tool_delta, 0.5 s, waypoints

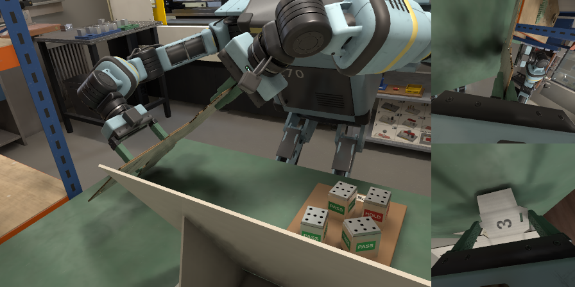R -183 388 703, 59 70 -40, 56 0 83, 102. L -14 226 599, -62 66 43, -55 -75 36, 3. Base. Camera 445, -4 47 88, 100 9 0

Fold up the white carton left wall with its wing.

R500500500500500500508 L500500500500500500497 B500500500
